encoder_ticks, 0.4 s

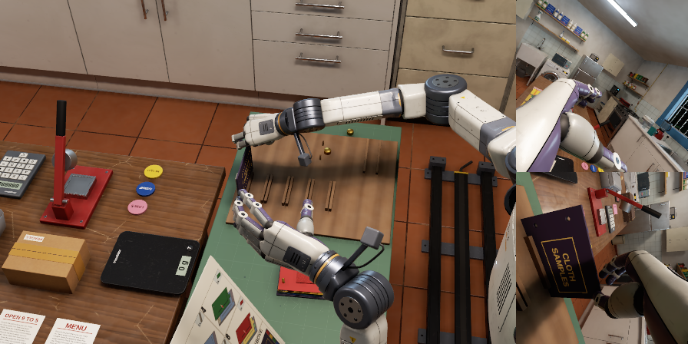R joints 63 61 -69 80 40 -42 1, 692 -491 126, 29 -53 -80, 92 39 8, 24, tips 17 47 122, 21 88 126, 4 84 125, -10 40 66, -21 39 60. L joints 45 14 -18 131 26 -66 88, 532 29 487, 38 -92 -11, -88 -33 -34, 96, tips 15 12 123, 21 -106 124, 4 -106 125, -13 -107 122, -28 -104 102. Torso joints 687. Base. Camera 378 761 1304, 17 -69 -71, -98 -20 -4
2764,2747,1268,2961,2507,1571,2064,24,17,47,122,21,88,126,4,84,125,-10,40,66,-21,39,60,2562,2210,1839,3537,2340,1295,3046,96,15,12,123,21,-106,124,4,-106,125,-13,-107,122,-28,-104,102,687,0,0,2048

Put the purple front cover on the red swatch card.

2743,2738,1268,2948,2486,1592,2080,24,17,47,122,21,88,126,4,84,125,-10,40,65,-21,39,60,2562,2210,1839,3537,2340,1295,3046,96,15,12,123,21,-106,124,4,-106,125,-13,-107,122,-28,-104,102,687,0,0,2048
